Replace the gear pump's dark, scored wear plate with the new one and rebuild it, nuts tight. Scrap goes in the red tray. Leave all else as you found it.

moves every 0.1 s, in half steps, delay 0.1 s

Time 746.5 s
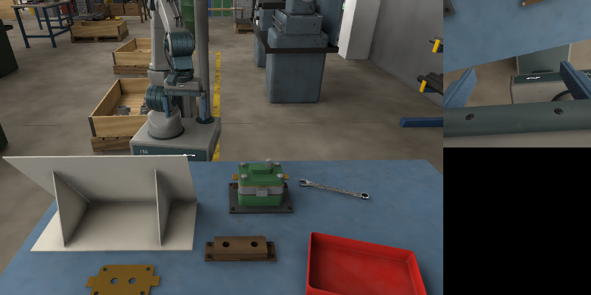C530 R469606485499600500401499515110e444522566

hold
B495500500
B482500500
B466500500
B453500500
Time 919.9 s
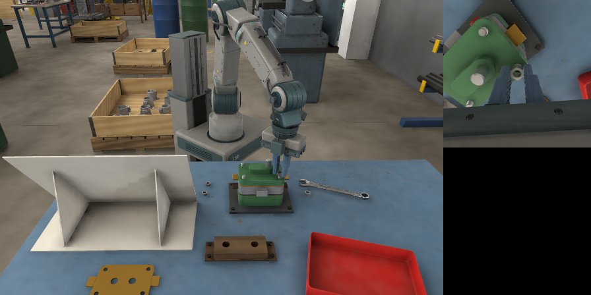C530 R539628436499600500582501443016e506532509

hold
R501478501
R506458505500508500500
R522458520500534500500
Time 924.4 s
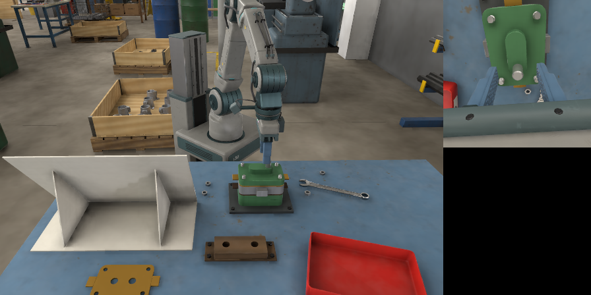C530 R528619444499600499499501600050e516527525

R500500500
R499502499
R494516500
R490534502
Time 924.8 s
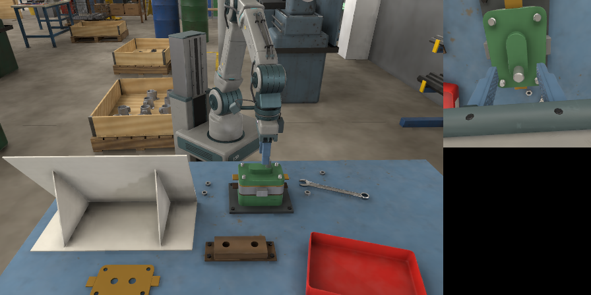C530 R528622444499600499499501600050e516527525

R489542501
R494542500
R497534500
R500524500
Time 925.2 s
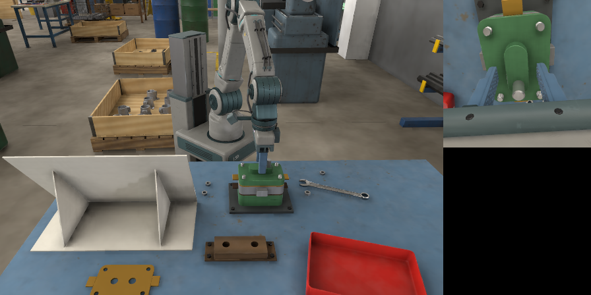C530 R526629444499600499499501600050e518528522

R500512500
hold
R500500500
R500500500500500500460
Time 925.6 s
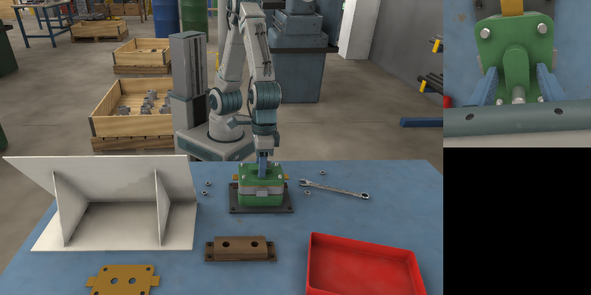C530 R526630444499600499499501600050e518528521

R500500500500500500460
R500500500500500500461
hold
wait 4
R500476500
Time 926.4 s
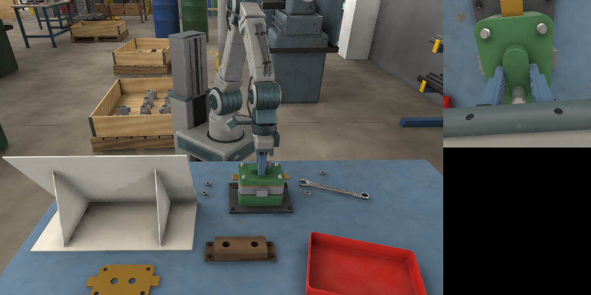C530 R526630444499600500499500600030e518528521

R500450500
R501430499
R500422500
R503424500
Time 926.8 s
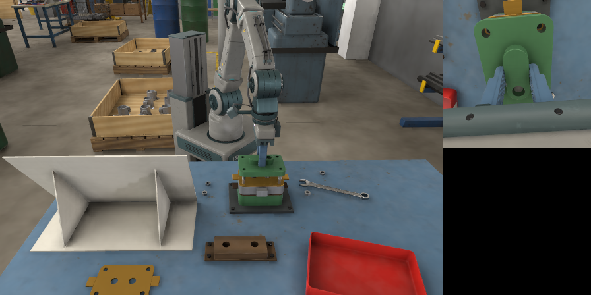C530 R527619444499600499499501600030e516526525

R503430506
R510448525
R520470550
R532500575501500499500
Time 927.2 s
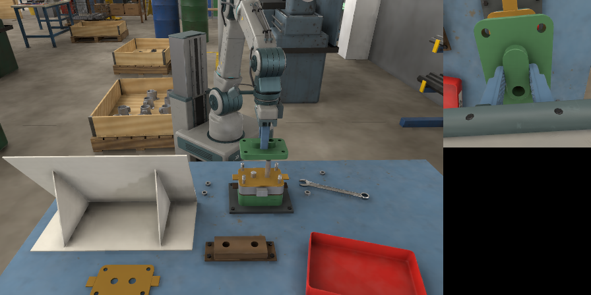C530 R529608449499600499499501600030e513524533

R537526590
R536550592
R534564587
R529578572
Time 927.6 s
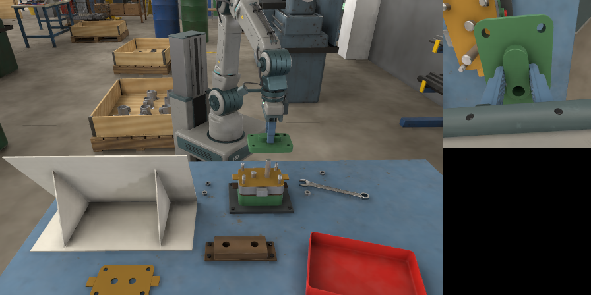C530 R536618467499600499499501600030e508522542

R526588561
R518596546
R512600532
R504592517
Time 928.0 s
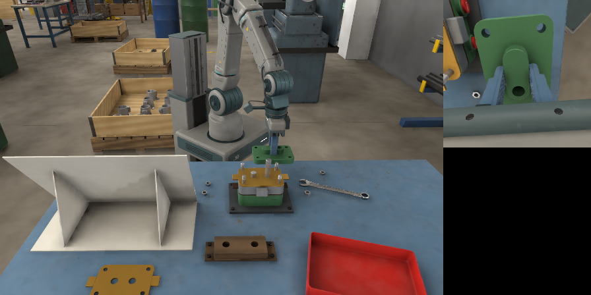C530 R541639477500600500499500600030e513523538

R499576507
R499552501
R500530500
R499512499
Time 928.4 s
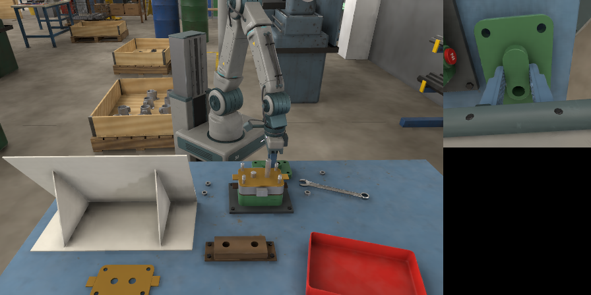C530 R541652478500600500499500600030e519526531

hold
hold
hold
R500502500499500501520
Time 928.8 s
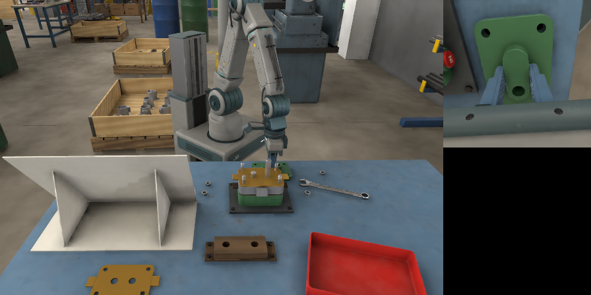C530 R541652478500600500499500600032e519526530

hold
hold
hold
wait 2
R501472501
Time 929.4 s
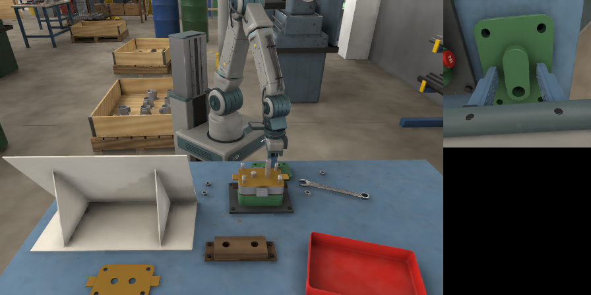C530 R541652478499600499499501600050e520526530

R501442501
R499412499501500499500
R497398492503500500540
R493394475501500501540
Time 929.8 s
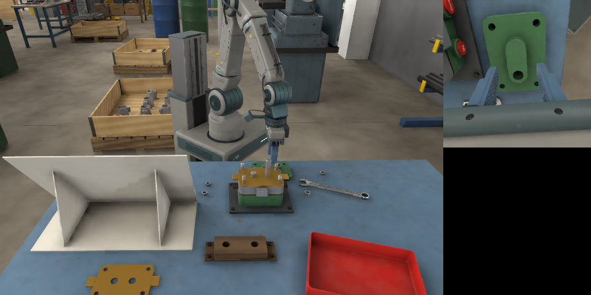C530 R541636477499600500499500600064e512523540

R488400460500500500540
R478416437500500500518
R470432419
R467456405
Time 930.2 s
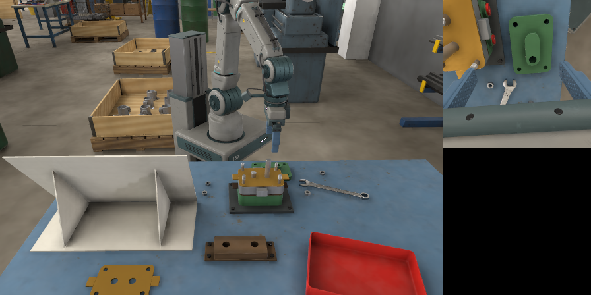C530 R536617463499600500499500600108e509522541

R465478398
R465508404
R470530419
R482544451e514516448
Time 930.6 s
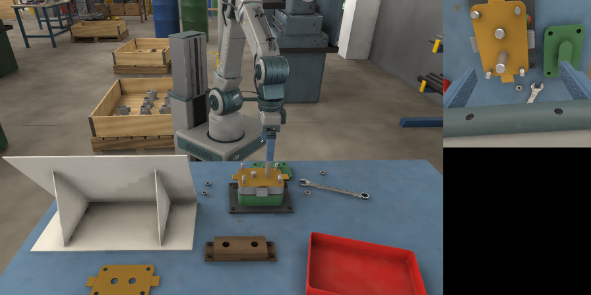C530 R529618447499600500499500600108e516526527

R492544479
R498530496
hold
hold
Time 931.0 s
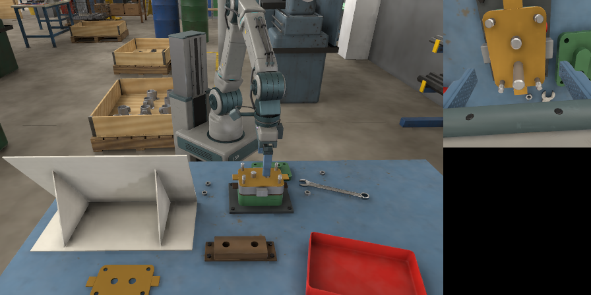C530 R528624444499600500499500600108e517527523

hold
R494518500
R489538501
R487550502
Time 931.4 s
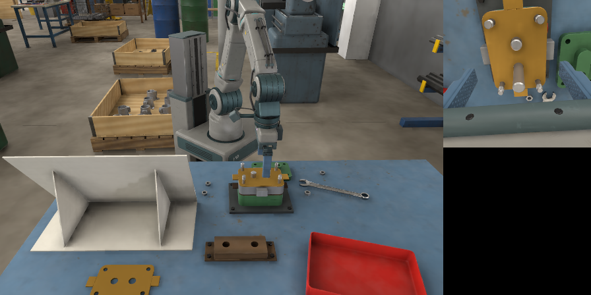C530 R527628444499600500499500600108e517528521

R492548500
R497538500
R500526500
R500514500
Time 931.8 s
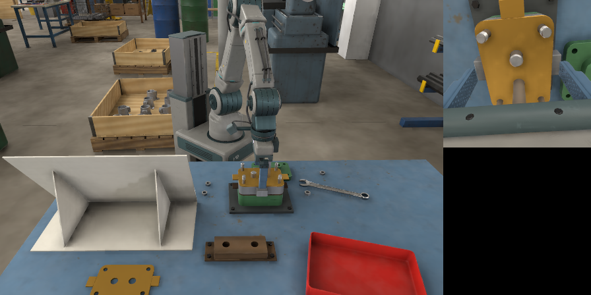C530 R526636444499600500499500600108e519529518

hold
R500500500
R500498500500500500460
R500500500500500500460
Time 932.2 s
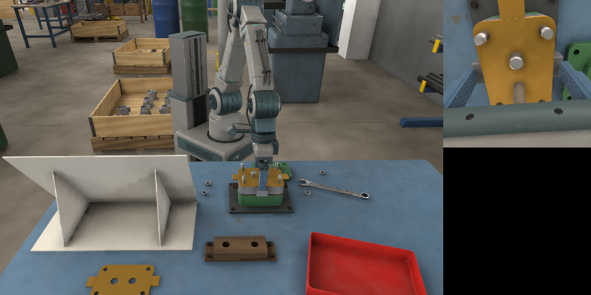C530 R526637444499600500499500600091e519530518

R500500500500500500460
R500500500500500500490
R500500500500500500490
R500500500500500500490
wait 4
R500476500
R500452500
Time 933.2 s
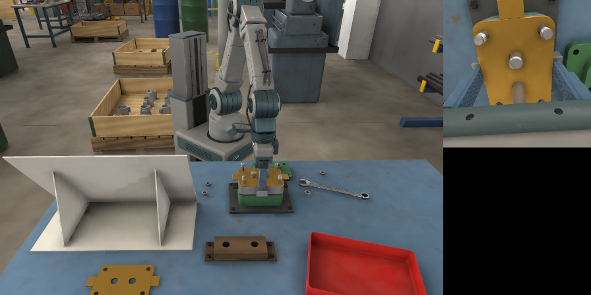C530 R526635444499600500499500600092e519529518

R500432500
R503426500
R503426500
R497430500
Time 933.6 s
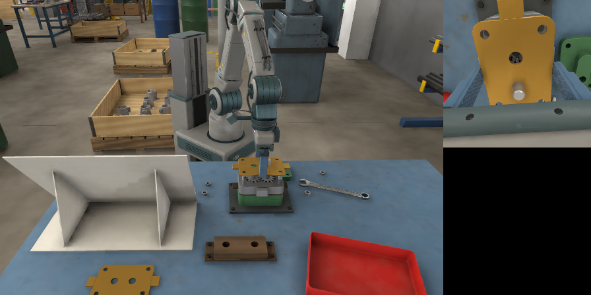C530 R527621444499600500499500600092e516527524

R482442502
R461458508
R428480514
R405500519
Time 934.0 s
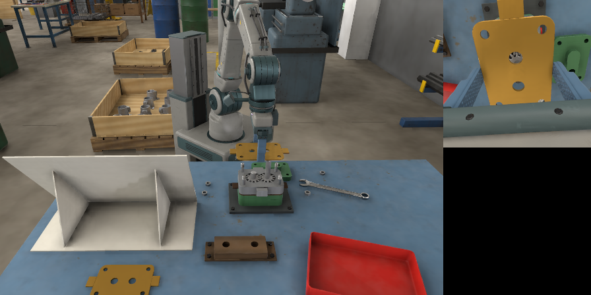C530 R519613446499600500499500600092e512525529

R392516521
R391524520
R392530521
R395536521
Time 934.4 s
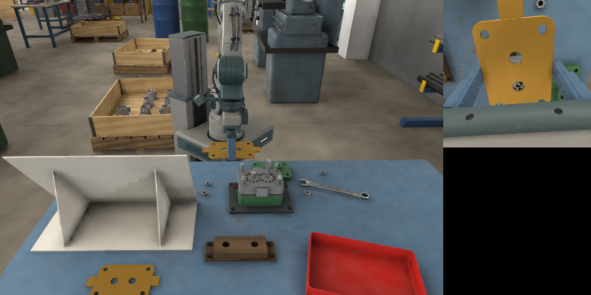C530 R496618451499600500499500600092e507524531

R395540521
R396542520
R398544521
R401548521
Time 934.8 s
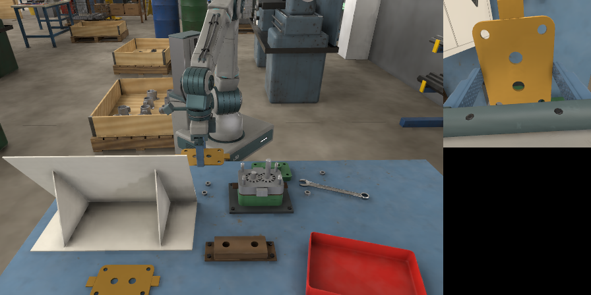C530 R477626454499600500499500600092e504525526

R402550519499502501500
R403556518
R408562519
R416568516
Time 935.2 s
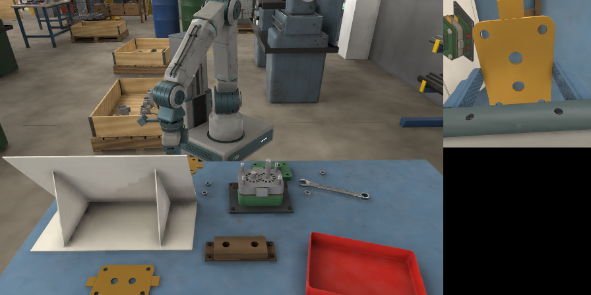C530 R457637459499600500499500600092e499529516

R438568512
R464562508
R486548504
R496530502
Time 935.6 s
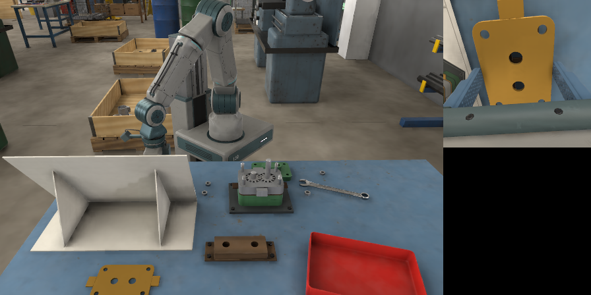C530 R446652461499600500499500600092e493534506

R501514501
hold
hold
R500502500500500500516
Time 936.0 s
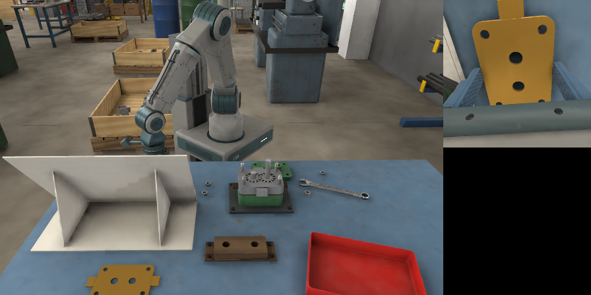C530 R445655461499600500499500600092e493535505

hold
R500500500
hold
hold
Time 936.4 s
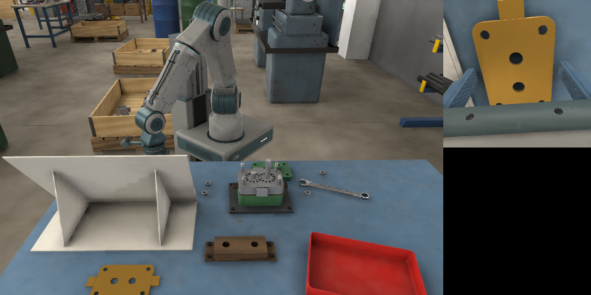C530 R445655461499600500499500600108e493535505

hold
R510476498
R525450496
R555434490
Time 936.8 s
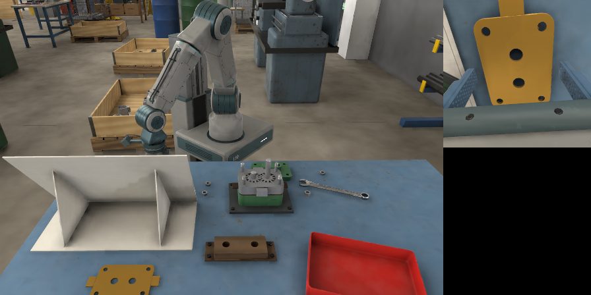C530 R448650461499600500499500600108e495533508

R579436485
R597442482
R602448482
R605454482
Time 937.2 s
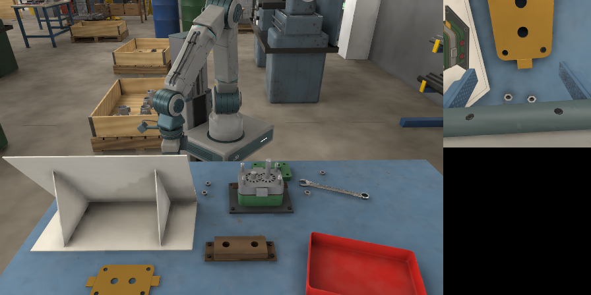C530 R466637457499600500499500600108e503528519

R607458480
R609460480
R609462480
R609464480
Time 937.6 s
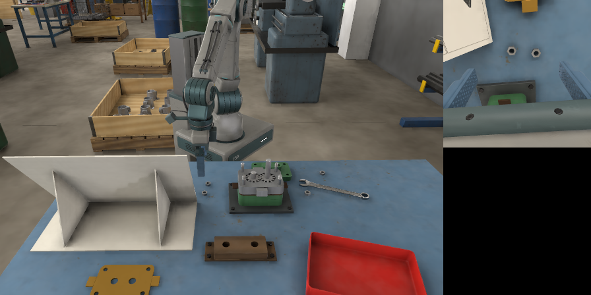C530 R488629453498600500500500600108e508525527

R609466480501498499460
R611468479501498499460
R611470479500500497460
R612470480499500499460
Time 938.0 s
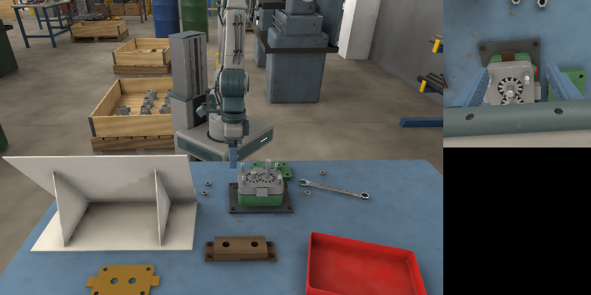C530 R511622448499600500499500600066e512525528

R607472480500500500466
R590478484
R566484487e512506489
R535490494
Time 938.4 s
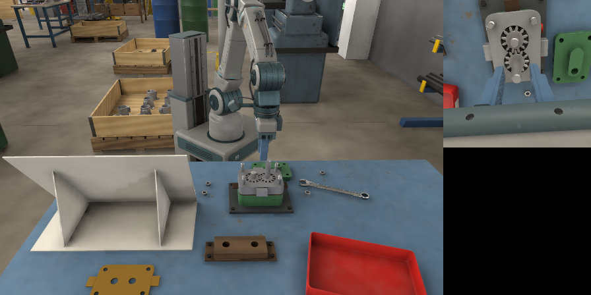C530 R530617445498600500499500600032e517527526

hold
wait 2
R500500500
R500502500
R501518501
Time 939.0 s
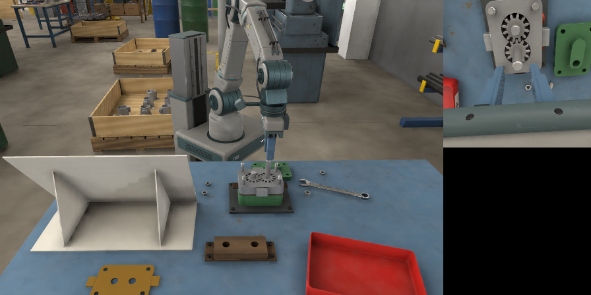C530 R532617444499600500499500600032e517527525

R501534501
R501542501
R500540500
R500534500
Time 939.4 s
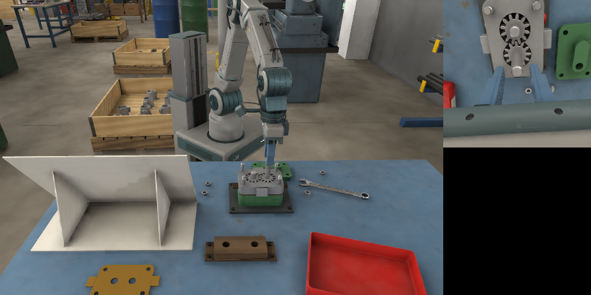C530 R532624444499600500499500600032e519528523

R499524499
R500512500
hold
R500500500
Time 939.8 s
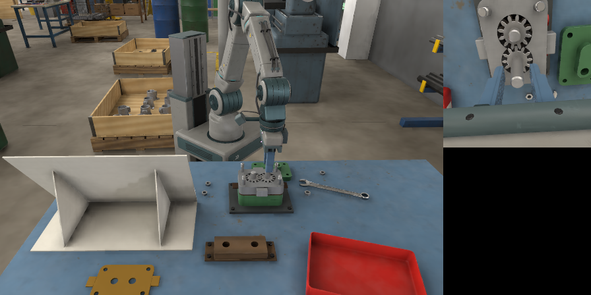C530 R532628444499600500499500600032e520528521

R500500500500500500468
hold
hold
hold
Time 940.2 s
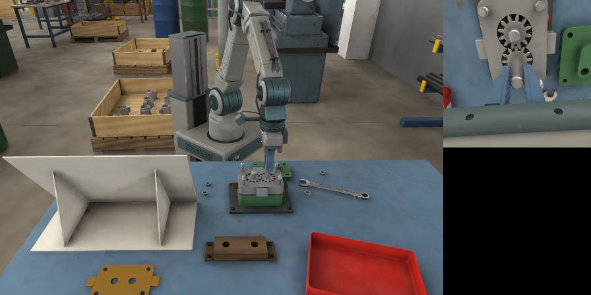C530 R532628444499600500499500600015e520528521

hold
hold
R500478500
R500454500
R500436500
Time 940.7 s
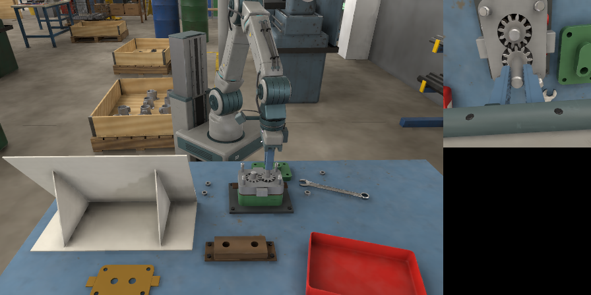C530 R532622444499600500499500600015e519528523

R500434500499500499500
R500434497
R500440492
R494460468
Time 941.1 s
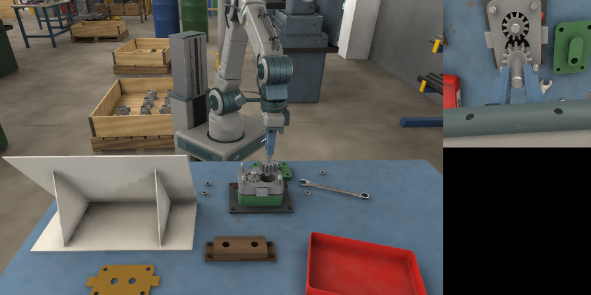C530 R532611444499600499499501600015e516526527

R486482441
R479504416
R477520403
R475530399
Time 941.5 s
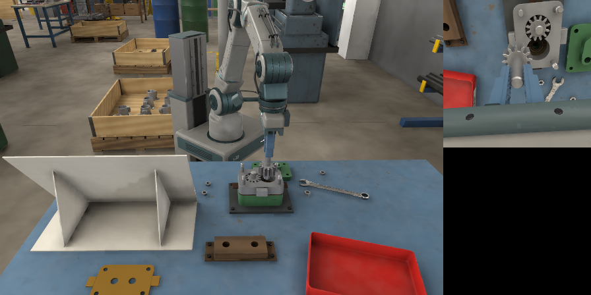C530 R527611426499600500499500600015e520532514

R474536401
R474538404
R475542405
R477544406
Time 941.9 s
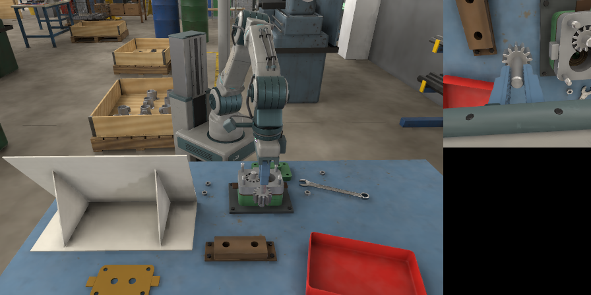C530 R522619408499600500499500600015e522544495

R477542409
R481534426
R487526445
R496512472
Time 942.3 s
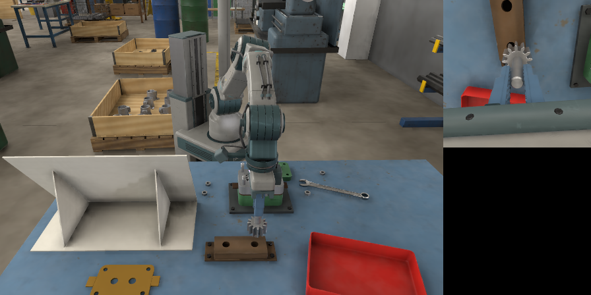C530 R518627392499600500499500600015e521558480

R498502490
hold
hold
R497498506
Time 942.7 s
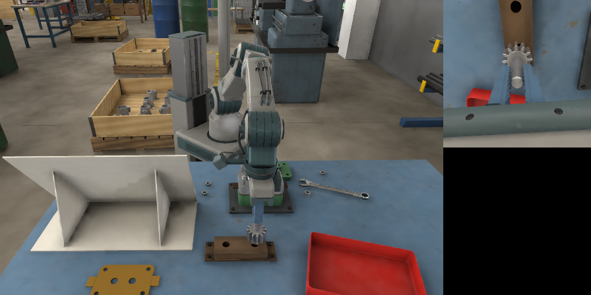C530 R518627391499600500499500600015e520559479

R496496507
hold
R499496501
R499504501
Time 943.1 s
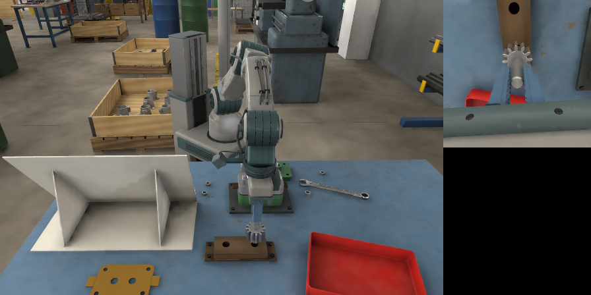C530 R517627392499600500499500600015e520558480

R499508501
R500512500
R501512501
R501512501
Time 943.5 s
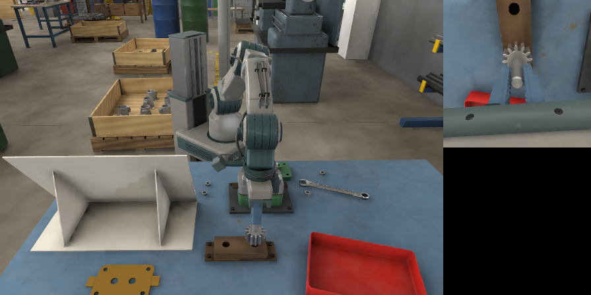C530 R517630392499600500499500600015e521558480

R501510501
hold
hold
R499496501
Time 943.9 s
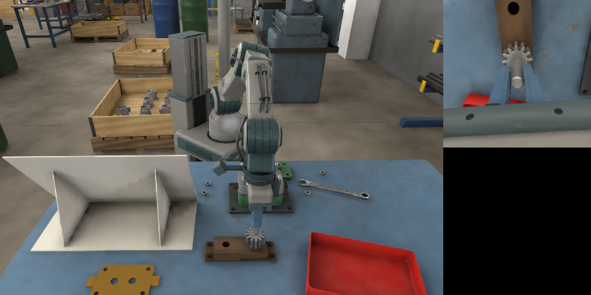C530 R518632392499600500499500600015e521559479

hold
R499500501
R500510500
R500518500
R500514500
hold
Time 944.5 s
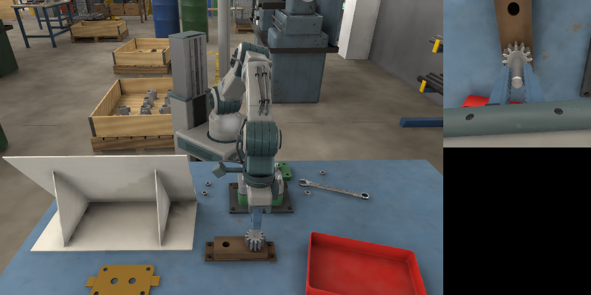C530 R517634392499600500499500600016e521559479

hold
hold
R499502501500500500516
hold
R500500500
